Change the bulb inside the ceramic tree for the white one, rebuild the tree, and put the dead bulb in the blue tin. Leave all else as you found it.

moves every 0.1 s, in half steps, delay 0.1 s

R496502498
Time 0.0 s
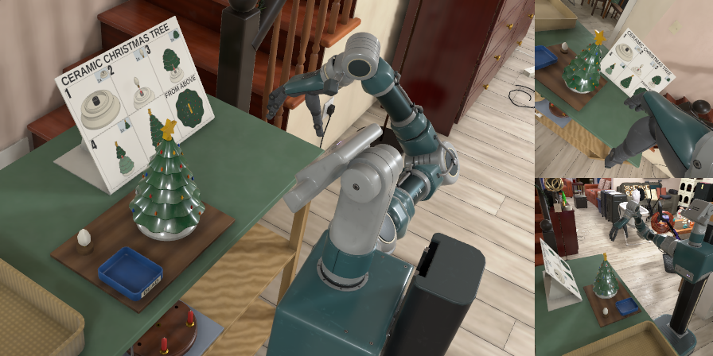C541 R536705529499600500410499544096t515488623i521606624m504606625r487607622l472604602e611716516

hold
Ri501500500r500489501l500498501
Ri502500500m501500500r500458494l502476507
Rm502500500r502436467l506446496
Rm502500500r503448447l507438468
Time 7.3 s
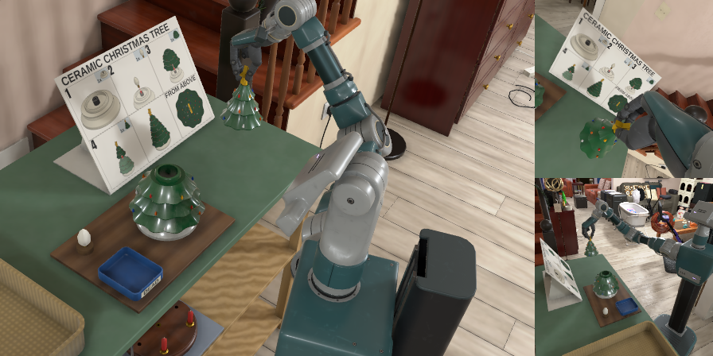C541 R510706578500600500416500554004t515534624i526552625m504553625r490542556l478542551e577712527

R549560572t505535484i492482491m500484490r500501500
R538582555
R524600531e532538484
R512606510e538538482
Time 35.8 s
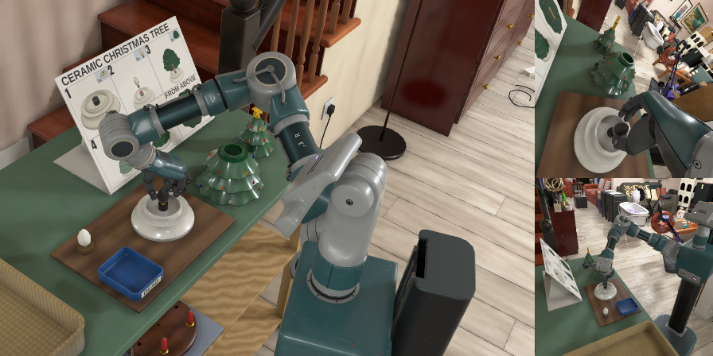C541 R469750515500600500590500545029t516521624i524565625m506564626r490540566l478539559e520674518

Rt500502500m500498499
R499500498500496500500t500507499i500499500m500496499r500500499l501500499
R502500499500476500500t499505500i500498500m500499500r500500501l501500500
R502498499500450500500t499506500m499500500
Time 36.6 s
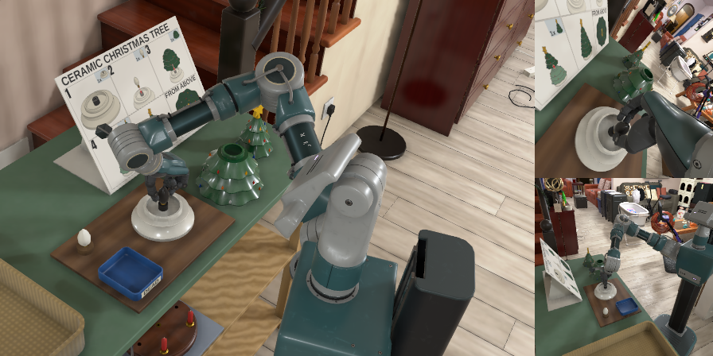C541 R468750514500600500545500589021t517525624i524560625m506561625r490540565l479539558e531679523

R504500498499374498500t499515497i499496499m500493498r500500497l501500498e619598547
R504498498500376500500t499513497m500492497r500500497l501500498
R504498500502378499500t498514497r500500497l500500498
R504500500502380499500r500500497l500500498
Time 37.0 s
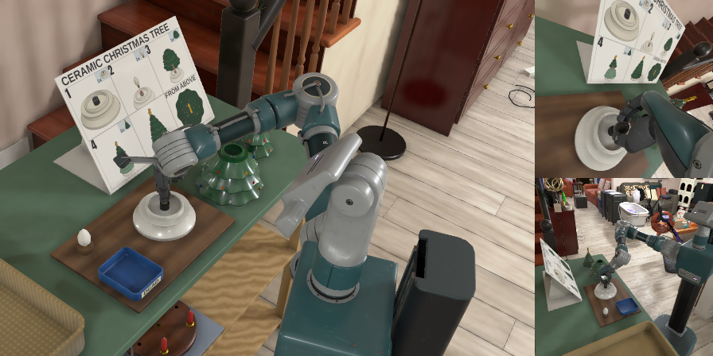C541 R469750514501600499472501596019t517526624i523559624m507561625r490540562l479539556e548692529

R504500500500386500500
R504500500500392500500t497514496r500501497l500501498
R503500501500396500500
R503502501498398501500
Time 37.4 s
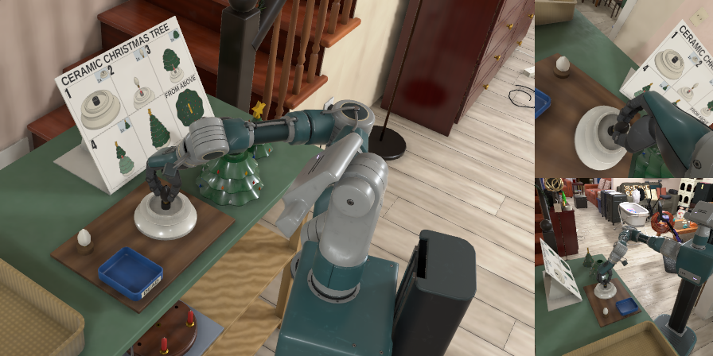C541 R469749514501600500408501539019t517526624i523559625m507561625r490540559l479540553e571708529

R503502501498400501500r499501498l500501498
R502502499498400501500
R500502500498400501500
R501502502497396499500t497513496r500502499l500501500
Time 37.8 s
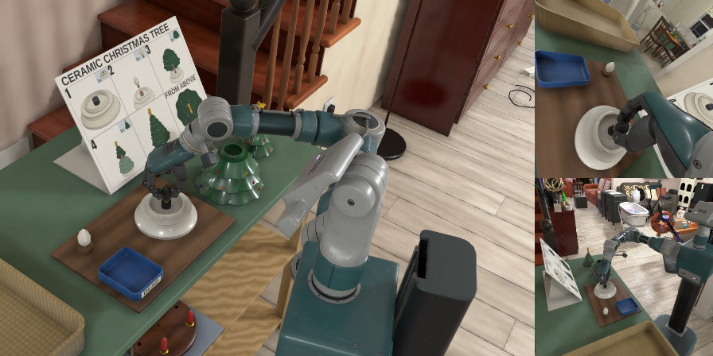C541 R469749514501600501402501479019t517526624i523559625m507561625r490541557l478541551e572709528

R500502500499390498500
R499502498499386498500
R499502498499380498500e402442504
R499502498497376499500
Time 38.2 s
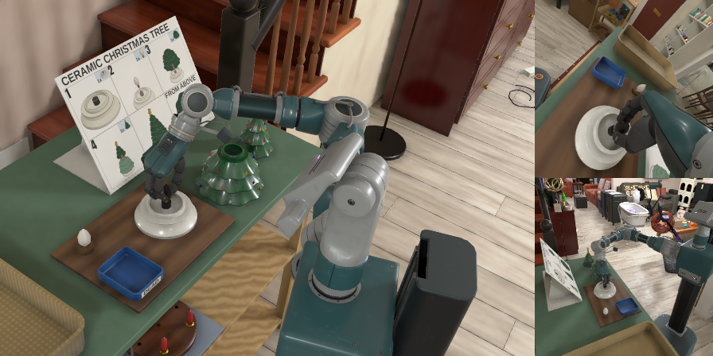C541 R470749514500600501450501413019t517526624i523559624m507561625r490543556l478542551e556700530

R499500498499374498500
R498502496498382496500
R497502495498398496500e409478482
R499502494498422496500
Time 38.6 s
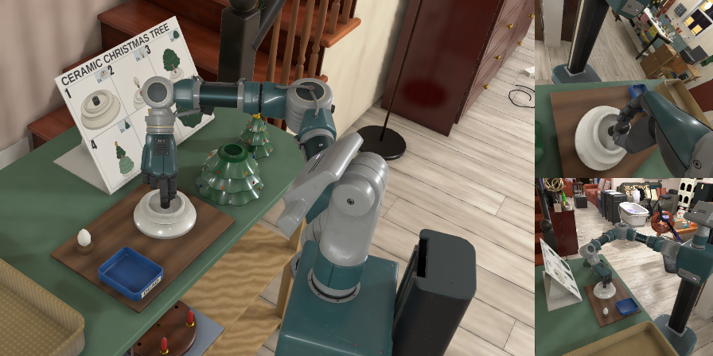C541 R470749515499600500530500405019t516526624i523558624m507561625r490543556l478542551e536693528

R502502495501446497500t496514497i500497499m499493498
R502502495499466498500
R502502495500482500500
hold
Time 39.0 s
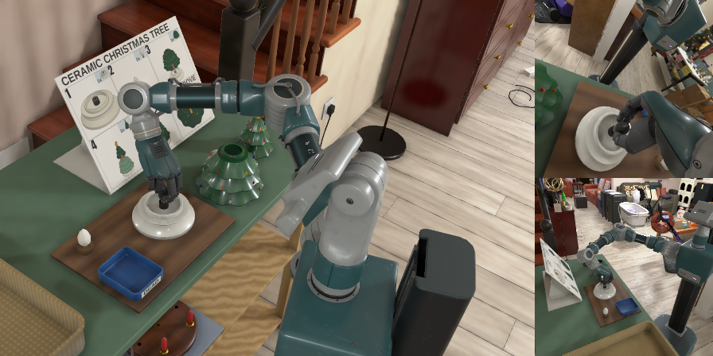C541 R470749515500600500559500420019t516525624i523558624m506560625r490543556l478542551e531692527

hold
R501498497500500500500
hold
hold
